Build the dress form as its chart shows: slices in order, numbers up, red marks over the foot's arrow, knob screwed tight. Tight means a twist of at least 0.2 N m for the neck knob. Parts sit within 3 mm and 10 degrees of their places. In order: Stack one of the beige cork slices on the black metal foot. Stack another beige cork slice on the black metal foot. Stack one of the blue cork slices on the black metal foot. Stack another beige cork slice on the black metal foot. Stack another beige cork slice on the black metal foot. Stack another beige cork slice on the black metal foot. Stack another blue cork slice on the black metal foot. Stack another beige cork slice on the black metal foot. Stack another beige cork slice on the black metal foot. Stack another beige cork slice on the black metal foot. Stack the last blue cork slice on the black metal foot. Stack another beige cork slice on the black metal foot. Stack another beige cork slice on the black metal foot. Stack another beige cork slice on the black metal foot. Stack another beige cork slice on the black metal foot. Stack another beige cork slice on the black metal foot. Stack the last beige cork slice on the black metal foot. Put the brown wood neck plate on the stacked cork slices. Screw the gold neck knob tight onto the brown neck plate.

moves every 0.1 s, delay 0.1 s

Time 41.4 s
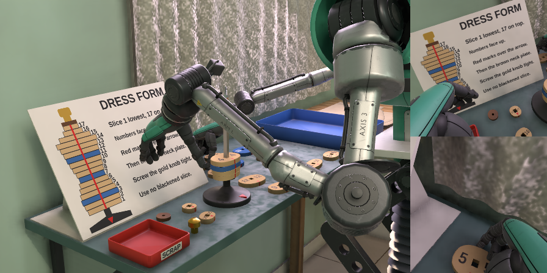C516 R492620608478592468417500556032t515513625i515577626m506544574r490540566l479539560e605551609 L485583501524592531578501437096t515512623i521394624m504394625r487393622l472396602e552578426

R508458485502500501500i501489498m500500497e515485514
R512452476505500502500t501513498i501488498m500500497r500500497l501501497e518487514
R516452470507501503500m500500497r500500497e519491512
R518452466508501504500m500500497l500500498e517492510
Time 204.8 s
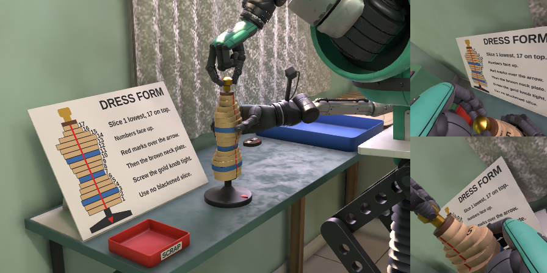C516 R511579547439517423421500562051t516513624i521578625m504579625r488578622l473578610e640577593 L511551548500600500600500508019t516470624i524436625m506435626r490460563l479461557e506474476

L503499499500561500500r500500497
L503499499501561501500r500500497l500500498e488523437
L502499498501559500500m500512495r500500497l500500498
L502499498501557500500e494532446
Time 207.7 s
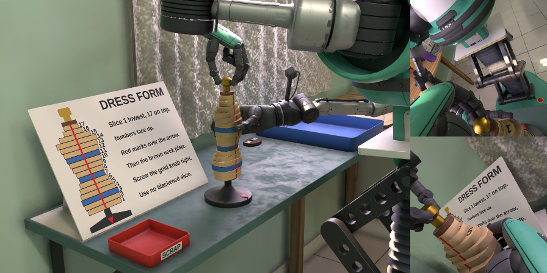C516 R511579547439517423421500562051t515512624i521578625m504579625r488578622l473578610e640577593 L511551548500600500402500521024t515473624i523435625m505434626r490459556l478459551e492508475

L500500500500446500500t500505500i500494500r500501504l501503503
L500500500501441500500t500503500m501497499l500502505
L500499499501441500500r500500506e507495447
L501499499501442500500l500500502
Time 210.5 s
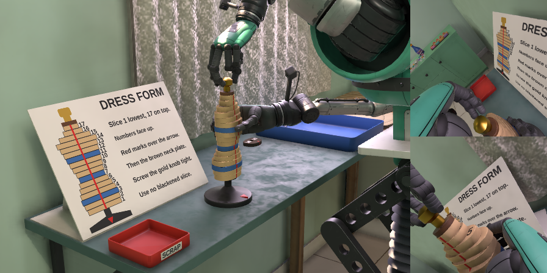C516 R511579547439517423421500562051t515513624i521578625m504579625r488578622l473578610e640576593 L511551548499600501572500569030t515476624i523431626m506431625r490460566l479461559e509475490

Lt500496500i500506500m500504500
Lt500496500i500506500m500504500
Lt500496500i500501499m500499500
Lt501496499i500504499m500502499
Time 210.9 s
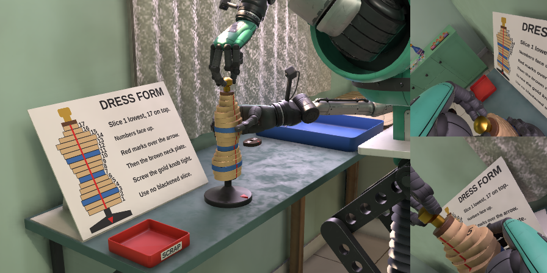C516 R511579547439517423421500562051t515513624i521578625m504579625r488578622l473578610e640576593 L511551548499600501572500569023t515472625i524435626m506434625r490460566l479461559e509475490

Lt501488497i499508498m500506498r500500497l500499498
Lt502481494i498512497m499510497l501500497
Lt502480493i498512496m499510496r500500497l501499497
L501499500500509500500t502479493i498513496m499511496r500500497l501499498
L502499500500524500500m500510496r500500497l500500498e499495488
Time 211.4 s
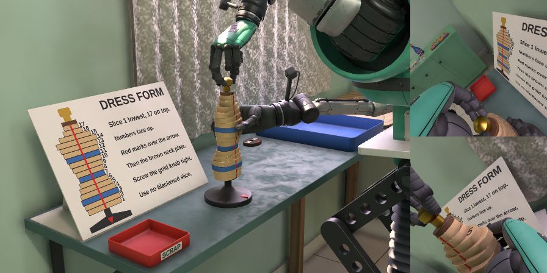C516 R511579547439517423421500562051t515513624i521578625m504579625r488578622l473578610e640576593 L511551548499600500572500569019t515470624i524437626m506436625r490460563l479460556e509475490

L502499500500540500500r500500497l500500498
L502499500500552500500r500500497l500500498e493495465
L502500500501559500500
Rt501522496i499490499r499498500 L502500499501561500500r500499497l500499498e486507445
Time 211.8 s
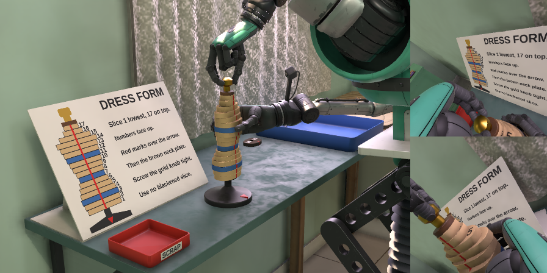C516 R511579547439517423421500562051t515513624i521578625m504579625r488578621l473578610e640577593 L511551548500600500598500519019t516470624i524437626m506436625r490460559l479460554e508473481

L502499499501561500500
L502499499500561501500e487523437
L502500499501560501500r499499499l500499499
L502499498501558500500e495532445
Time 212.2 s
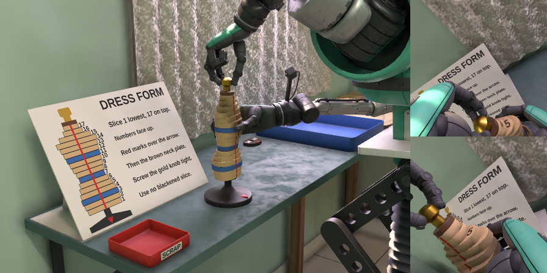C516 R511579547439517423421500562051t515513624i521578625m504579625r487578622l473578610e640576593 L511551548499600500580500441019t516470624i524437626m506436625r490459557l479459552e502479459

L501499498501555500500
L501499499501552500500r500499499
L500499499501549500500
L500499499501548500500e492531493
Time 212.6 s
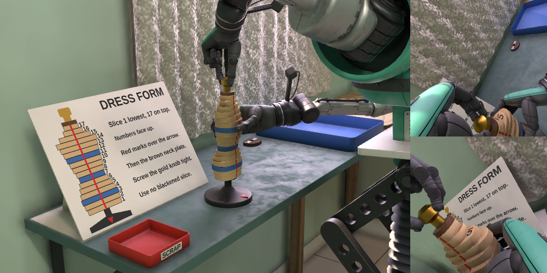C516 R511579547439517423421500562051t515512624i521578625m504579625r487578622l473578610e640577593 L511552548499600500520500402019t516470624i524437626m506435625r490458556l478458551e500490442

L500499499501548500500t500481493e489534503
L499499499500550500500e486536513
L499499499500555500500
L499499499500559499500
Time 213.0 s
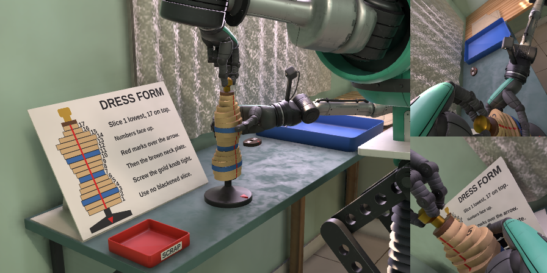C516 R511579547439517423421500562051t515513624i521578625m504579625r487578622l473578610e640577593 L511552548498600500454499411019t516470624i524437626m506435625r490458556l478458551e496503442

L499499500500561499500
L499499500499561500500e492506555
L500499501499561500500
L500499501500557500500e501497554
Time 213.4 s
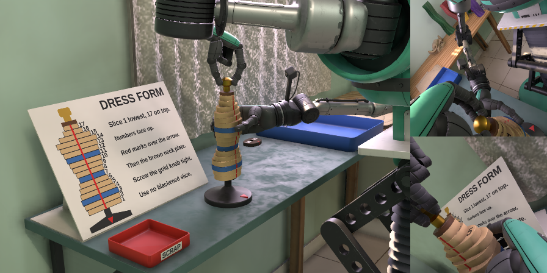C516 R511579547439517423421500562051t515513624i521578625m504579625r487578622l473578610e640577593 L511551548499600501404499474019t516470624i524437626m506435625r490458556l478458551e492508459

L501499500500549500500e504493544
L501499499500536501500
L501499499499519501500
hold
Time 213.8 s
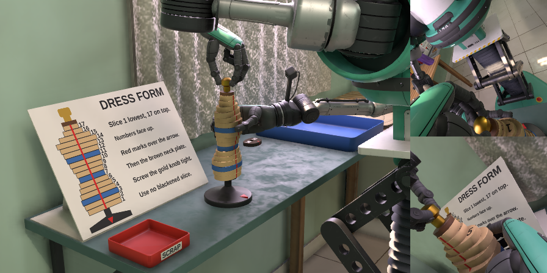C516 R511579547439517423421500562051t515513624i521578625m504579625r487578622l473578610e640577593 L511551548500600501406499534019t516471624i524438626m506436625r490458556l478458551e493507477

L500499499500501500500
hold
hold
L500499500500499500500t499482495i498510497m500507498
L500499500500497500500t499493498i499504499m500503499
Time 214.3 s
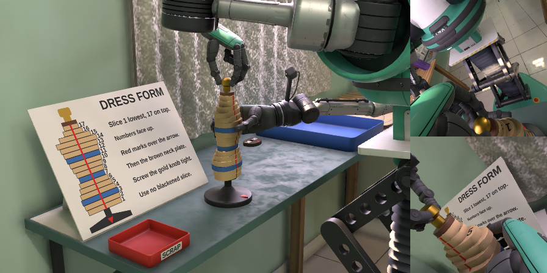C516 R511579547439517423421500562051t515513624i521578625m504579625r487578622l473578610e640577593 L511551548500600501407500535019t516471624i524438626m506436625r490458556l478458551e493507478

L500499499500495500500t500501500i500499500m500499500
L501499499500491500500t500501500
L501499500500480500500t500501500i500498500m500498500e498497483
L500499500500468500500t501501500i500498500m500498500
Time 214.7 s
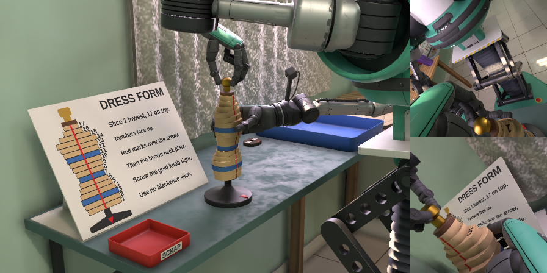C516 R511579547439517423421500562051t515513624i521578625m504579625r487578622l473578610e640577593 L511551548500600500403500526023t515474624i524436626m506435625r490458556l478458551e492507475

L500499499500455500500t501503500i500495500m500496500r500500501
L500500499500446500500t500505500i500493500m500495500r500502503l500500503e500498450
L500500499500441500500t500504500r500502506l501502505
Rm500494499r501497499 L501499500501441500500t500502500r500501504l500501503
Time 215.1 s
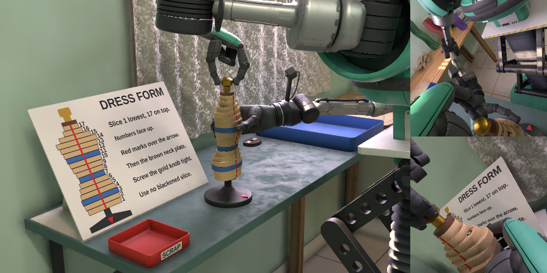C516 R511579547439517423421500562051t515513624i521578625m504579625r487578622l473578610e640577593 L511551548499600500407499464032t515477624i524430626m506430625r490459558l478458553e492506457

L501499500501442500500l501502505e511492453
L501499500501443500500i500500499r500500502
L501499501501445499500
L501499501502448500500r500500502l500500502
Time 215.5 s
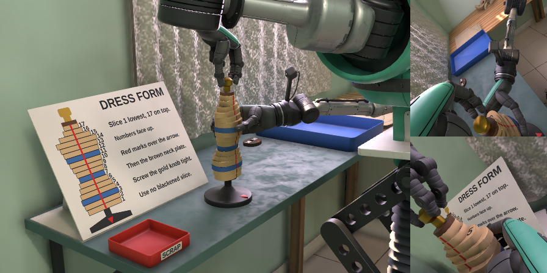C516 R511579547439517423421500562051t515513624i521578625m504579625r488578621l473578610e640577593 L511552547499600499452499412035t515478624i524428626m506429625r490459562l479461558e495503445

L501500501501450500500r500500502e506485493
L501500501500451500500r500500502
L501500501500450500500r500500502
L500500501500446501500
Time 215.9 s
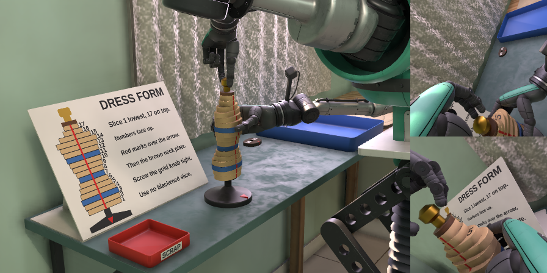C516 R511579547439517423421500562051t515513624i521578625m504579625r488578621l473578610e640577593 L512551548500600500520500402035t515478624i524428625m506429625r490460565l479461560e498498441

L499499502500443501500e498473545
L499499502500441501500
L499499502499440501500e505472564
L499500501499440500500
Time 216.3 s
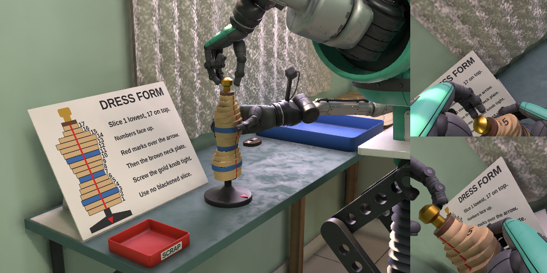C516 R511579547439517423421500562051t515513624i521578625m504579625r488578621l473578610e640577593 L511551548501600501582500443035t515478624i524428625m506429625r490460566l479461560e497489456

L499500501499440500500e511485560
L500501500498441500500e517483555
L500500500498443500500e525475548
L500499500498450500500e527474538
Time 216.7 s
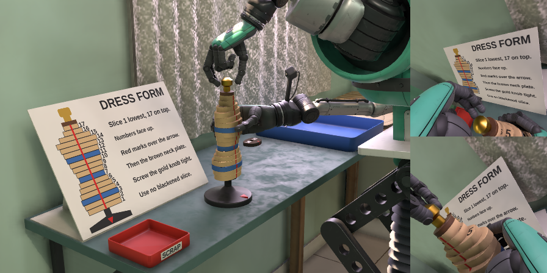C516 R511579547439517423421500562051t515513624i521578625m504579625r488578621l473578610e640577593 L511552548500600502598499521035t515478624i524428625m506429625r490460566l479461560e501482478

L499498500498461500500e521482526
L499499499499478500500
Rt500522497r500498500
hold
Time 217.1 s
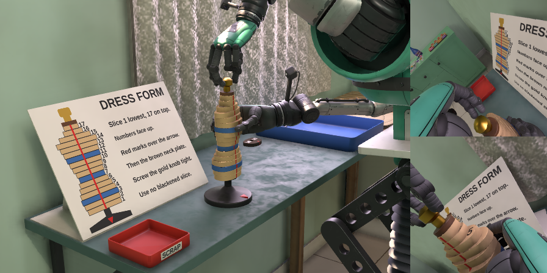C516 R511579547439517423421500562051t515513624i521578625m504579625r488578621l473578610e640577593 L511551548500600501572500569035t515478624i524428625m506429625r490460566l479461560e509475489

hold
hold
Lt500495500i500504500m500505500
hold
Li500504500m500505500
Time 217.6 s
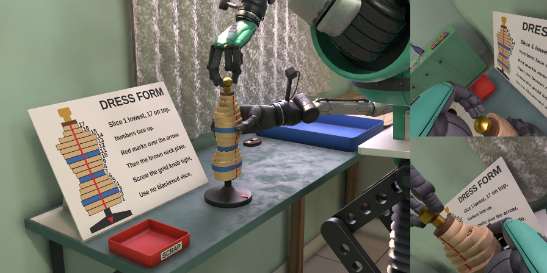C516 R511579547439517423421500562051t515513624i521578625m504579625r488578622l473578610e640576593 L511551548500600501572500570033t515477624i524429625m506430625r490460566l479461560e509475489

Lt500496500i500504500m500505500
Li500504500m500505500
Lt499496500i500504500m501500500
L501500501500509500500t499501500i500504500
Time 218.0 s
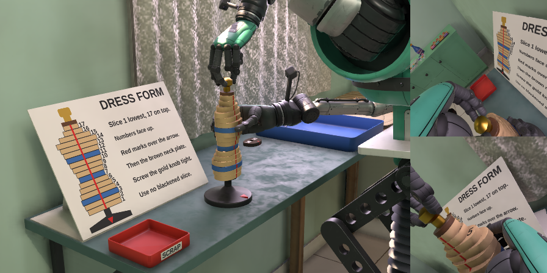C516 R511579547439517423421500562051t515513624i521578625m504579625r488578622l473578610e640576593 L511551548500600501572500570023t516473624i524435625m506435626r490460566l479461560e509475489

L501500501500524500500t500494499i499502500m500504499
L501500501500540500500t501484495i498507498m499511496r500500498l500500498e496494477
L502500500500552500500t502474491i498512496m499515494r500500497l501500497
L502499500501559501500t501477492m500513495
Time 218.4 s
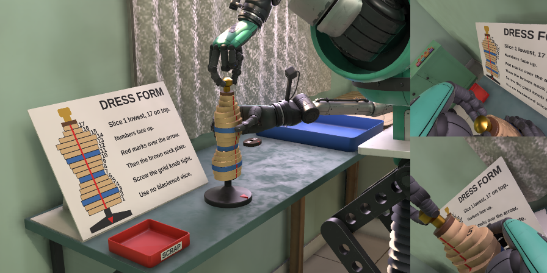C516 R511579547439517423421500562051t515513624i521578625m504579625r488578621l473578610e640576593 L511551548500600500589500546020t516471624i524435626m506436626r490460565l479461559e508474485

L502499500501561500500t500476491i498513495m500513494r500500497l501499497e486507445
L501499500501561500500t499475490i498514495m500514494r500500497
L502499500501560500500l500500498e488522437
L501499499501559500500r500500497l500500498
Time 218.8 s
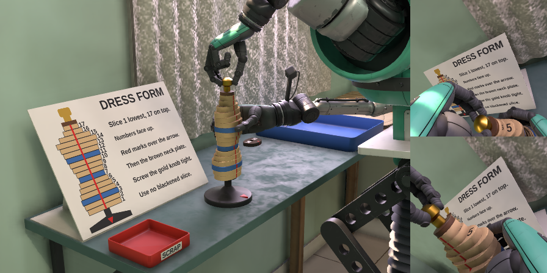C516 R511579547439517423421500562051t515513624i521578625m504579625r488578622l473578610e640576593 L511552548500600500594500467019t517469624i523435625m506436625r490460561l479460556e503477465

L501499499501557500500e495531446
L501499500501555500500r500499497l500499498
L501499500501551500500
L501499500501548499500
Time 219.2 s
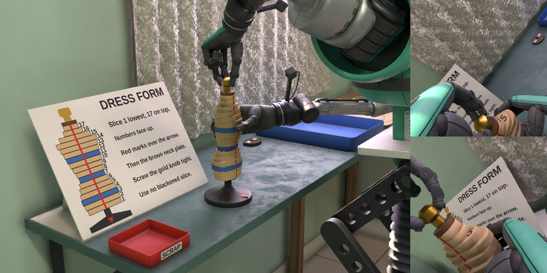C516 R511579547439517423421500562051t515513624i521578625m504579625r488578621l473578610e640577593 L511552548499600499543500410018t517469624i524436625m506436625r490459558l479460553e500488445

L500499500501547499500t498476491r499499499l500499498e492531493
L500499500501548499500e489534503
L499499500500550500500t498477491i498512496r500499499e486536515
L500499500500555500500t497484495i499509498m499510496r500499499
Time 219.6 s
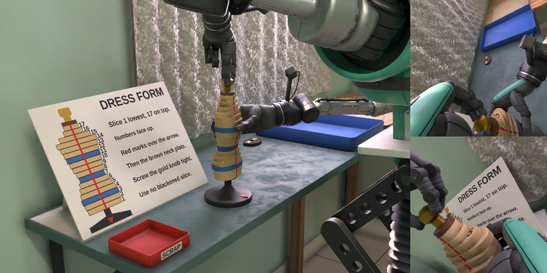C516 R511579547439517423421500562051t515513624i521578625m504579625r488578621l473578610e640576593 L511552548499600500479500402019t517469624i524436625m506436625r490458557l478458551e497500441

L500499500500559500500
L500499500500561500500t496483494i499509497
L500499500500561500500e493504552
L500499501500561500500t496482494i498509497m501511496
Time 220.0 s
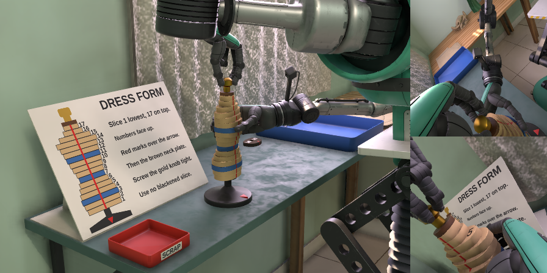C516 R511579547439517423422500562051t515513624i521578625m504579625r488578621l473578610e640577593 L511552548499600500416499445019t516470624i524436625m505436625r490457556l478458551e492508454

L501499501500558500500t497479493i498510497m501513495e501499553
L502499500500549500500t497476491i498512496m500514494e504494543
L502499500499536501500t497474490i498512496
L502499499499519501500
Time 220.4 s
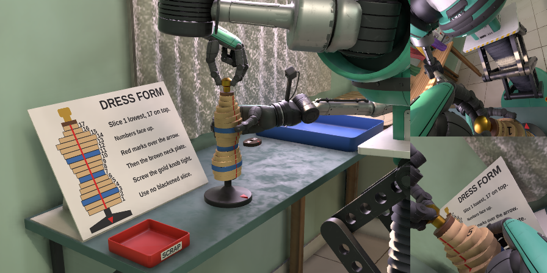C516 R511579547439517423421500562051t515513624i521578625m504579625r488578621l473578610e640577593 L511552548500600501402500519019t516470624i524437625m506437625r490457556l478458551e492508474

hold
L501499499
hold
L501499500t497477492i498509497m500511495
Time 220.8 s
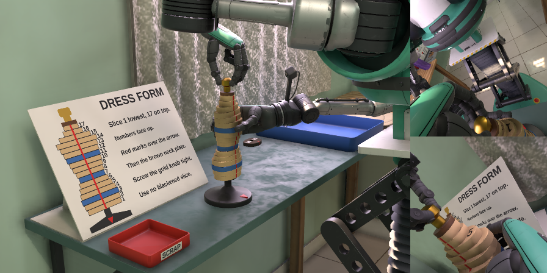C516 R511579547439517423422500562051t515513624i521578625m504579625r488578621l473578610e640576593 L511551548500600500406500535018t516471624i524437625m505437625r490457556l478458551e493507478

Lt498490497i499504499m500505498
L501499500500498501500t500501500i500499500m500499500
Rt502522496 L501499500500495501500t500501500
L501499500500492500500t500501500i500498500m500498500
L500500499500483500500t499501500i500498500m500498500
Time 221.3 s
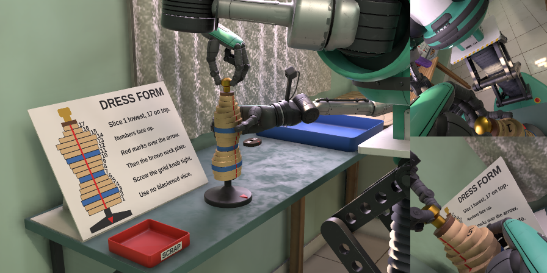C516 R511579547439517423421500562051t515513624i521578625m504579625r488578622l473578610e640576593 L511551548500600500405500531023t517473625i524436625m505436626r490457556l478458551e493507478

L500500499500472500500t499503500i500495500m500495500e497498474
L499500498500459501500t499505500i500495500m501493500r500502503l500501501
L500499498500451500500t499504500i500496500m501495500r500502506l501502505
L500499499501446500500t500502500i500497500r500501505l500502504e502497449
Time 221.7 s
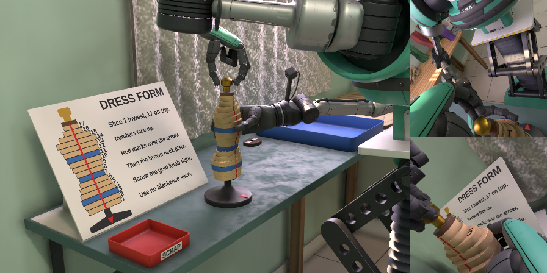C516 R511579547439517423421500562051t515513624i521578625m504579625r488578622l473578610e640577593 L511552548499600500401499489032t515477625i524431625m505430626r490459558l478459552e492507469

L501499500501444500500r500500503l501502504
L501499500501444500500t500499500r500500502l501502503
L501500500501444500500r500500502l501501503e511492458
L501500500501446500500r500500502
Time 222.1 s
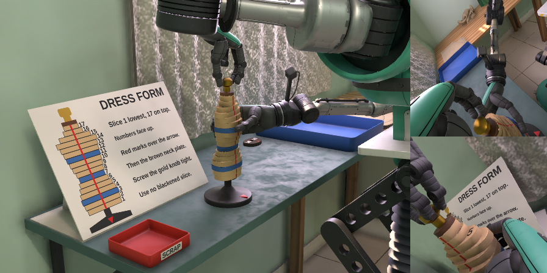C516 R511579547439517423421500562051t515513624i521578625m504579625r488578622l473578610e640577593 L511551548499600500435499424034t515478625i524429625m506429626r490459562l479462557e493506450

L501499501501449500500r500500502
L501499501501454500500r500500502l500499501
L501499501501461500500r500500502
L500500501501472500500l500499501e503489501
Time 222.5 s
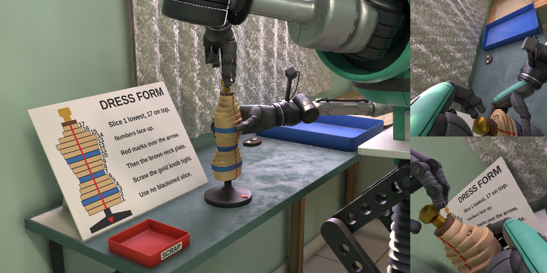C516 R511579547439517423421500562051t515513624i521578625m504579625r488578622l473578610e640577593 L512552548500600500497500400034t515478625i524429625m506429626r490459565l479461559e497502441

L500500501501485500500
hold
hold
hold
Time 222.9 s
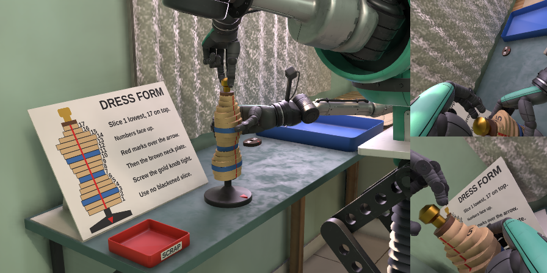C516 R511579547439517423421500562051t515513624i521578625m504579625r488578622l473578610e640577593 L512552548500600501516501401034t515478625i524429625m506429626r490459566l479461559e498499440

hold
Lt500497500i499502501m500503500
Lt500494500i499504501m500506500
Li500505500
Lt500495500i500507500m500506500
Lt499500500i500507500m500506500
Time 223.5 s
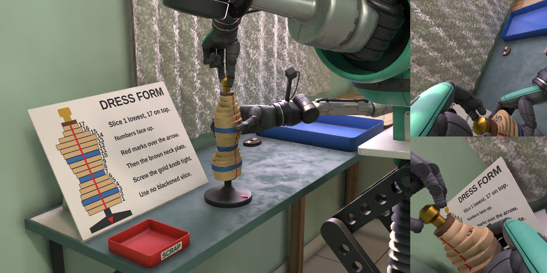C516 R511579547439517423421500562051t515513624i521578625m504579625r488578622l473578610e640577593 L512552548500600501516501401025t515473625i524433626m506434626r490459566l479461559e498499440

Li500506500m500501500
L500500499499502500500i500507500m500500499
L500500499499509501500t500492498i500504498m500506497
L500500499500518501500t502480494i498510496m500512495r500500498l500500498
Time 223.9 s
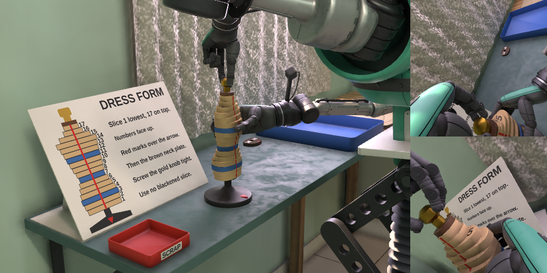C516 R511579547439517423421500562051t515513624i521578625m504579625r488578622l473578610e640577593 L512551548500600500514500401022t515473625i524438627m506434626r490459566l479461559e498499440

L500500499500526500500t503471489i497515493m500517493r500500497
L500499498500531500500t503466486i497517493m499518492l501500497
L500499499500529500500t501468486i497518493r500500497
L501499499500524500500r500500497l501499498
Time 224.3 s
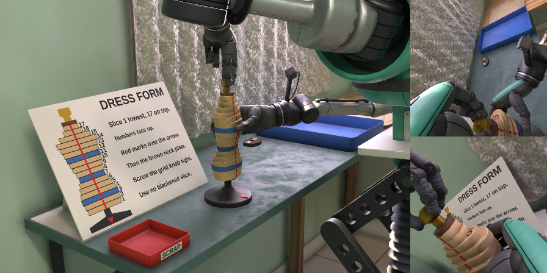C516 R511579547439517423421500562051t515513624i521578625m504579625r488578622l473578610e640577593 L511552548499600500478500402017t520470624i524439625m505437625r490459563l479461557e497502441

L501499500500514500500t497469487l501500498
Lt496470487r500500497l500500498
hold
Lt495469487i496516494r500499497l500500498
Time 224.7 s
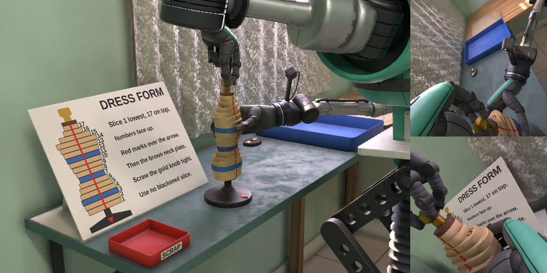C516 R511579547439517423422500562051t515513624i521578625m504579625r488578622l473578610e640577593 L512552548499600501463500407015t520469624i525440625m504438625r490460560l479460554e496504443

hold
L500499500500504500500t494469487r500499498l500499498
L500499500500511500500
Rt500522496 L500499500500513500500t493470487i497517493r499499498
hold
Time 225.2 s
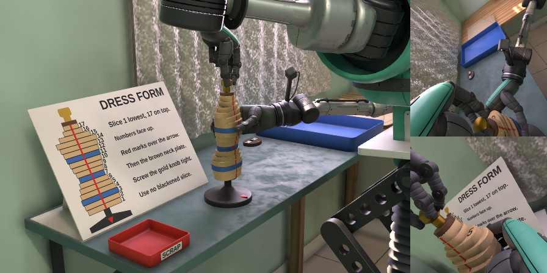C516 R511579547439517423422500562051t515513624i521578625m504579625r488578622l473578610e640577593 L512552548499600501455500411016t520469624i524440625m504438625r490458557l479460552e496504443

Lt492470486m502517492r499499499l500499499
hold
hold
Lt492469486i496515494m500517492r500499500
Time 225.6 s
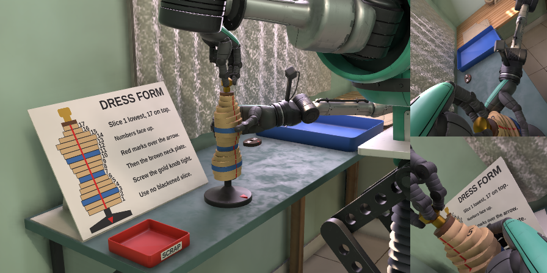C516 R511579547439517423422500562051t515513624i521578625m504579625r488578622l473578610e640577593 L512552548499600501452500412016t519470624i525440625m506437625r489458556l478458551e495505444

L500499500500504500500
L500499500500511500500e499497506
L500499500500513500500
Lt490469486
hold
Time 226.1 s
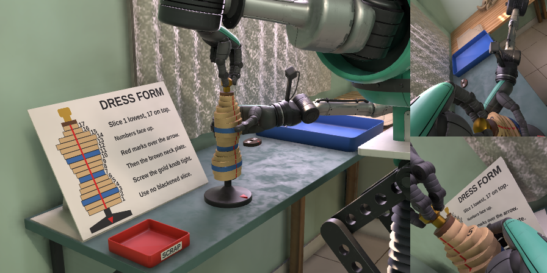C516 R511579547439517423422500562051t515513624i521578625m504579625r488578622l473578610e640577593 L512552548499600501443500418016t519470624i523441625m507437625r490457556l478458551e495504446

hold
L499499500500500500500t496484495i499507498m499509497
L499499500500498500500t501500500i500499500m500501500
L499499500500495500500t500501500m500499500
